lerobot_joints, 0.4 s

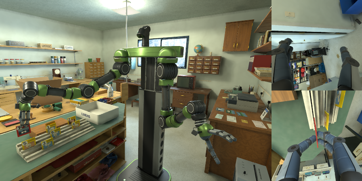R joints 10 60 47 -32 -87 -101, 806 -394 182, 22 9 -97, -4 100 9, 0, tips 0 -8 145, 12 7 146, -12 8 146. L joints 56 0 133 1 -101 -1, 369 637 196, 55 78 -31, -18 -25 -95, 126, tips 0 75 145, 12 -74 147, -12 -74 147. Torso joints 612. Base. Camera 1050 647 587, -79 -57 -22, -59 81 1
{"right_j1.pos": 10.5, "right_j2.pos": 59.5, "right_j3.pos": 46.8, "right_j4.pos": -31.6, "right_j5.pos": -86.7, "right_j6.pos": -100.9, "right_grip.pos": 0, "right_thumb_x.pos": 0.0, "right_thumb_y.pos": -8.1, "right_thumb_z.pos": 144.7, "right_index_x.pos": 11.5, "right_index_y.pos": 7.4, "right_index_z.pos": 146.2, "right_middle_x.pos": -11.5, "right_middle_y.pos": 7.6, "right_middle_z.pos": 146.1, "left_j1.pos": 55.8, "left_j2.pos": -0.1, "left_j3.pos": 132.9, "left_j4.pos": 0.5, "left_j5.pos": -100.7, "left_j6.pos": -0.5, "left_grip.pos": 100, "left_thumb_x.pos": 0.0, "left_thumb_y.pos": 75.2, "left_thumb_z.pos": 145.4, "left_index_x.pos": 11.5, "left_index_y.pos": -74.1, "left_index_z.pos": 146.5, "left_middle_x.pos": -11.5, "left_middle_y.pos": -74.1, "left_middle_z.pos": 146.5, "t1.pos": 611.6, "forward.pos": 0.0, "left.pos": 0.0, "turn_left.pos": 0.0}

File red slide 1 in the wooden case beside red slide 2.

{"right_j1.pos": 10.5, "right_j2.pos": 61.4, "right_j3.pos": 48.3, "right_j4.pos": -31.5, "right_j5.pos": -89.6, "right_j6.pos": -102.7, "right_grip.pos": 0, "right_thumb_x.pos": 0.0, "right_thumb_y.pos": -0.3, "right_thumb_z.pos": 141.5, "right_index_x.pos": 11.5, "right_index_y.pos": 0.6, "right_index_z.pos": 143.5, "right_middle_x.pos": -11.5, "right_middle_y.pos": 0.8, "right_middle_z.pos": 143.4, "left_j1.pos": 55.8, "left_j2.pos": -0.1, "left_j3.pos": 132.9, "left_j4.pos": 0.5, "left_j5.pos": -100.7, "left_j6.pos": -0.5, "left_grip.pos": 100, "left_thumb_x.pos": 0.0, "left_thumb_y.pos": 75.2, "left_thumb_z.pos": 145.4, "left_index_x.pos": 11.5, "left_index_y.pos": -74.1, "left_index_z.pos": 146.5, "left_middle_x.pos": -11.5, "left_middle_y.pos": -74.1, "left_middle_z.pos": 146.5, "t1.pos": 611.6, "forward.pos": -0.1, "left.pos": 0.0, "turn_left.pos": 0.0}
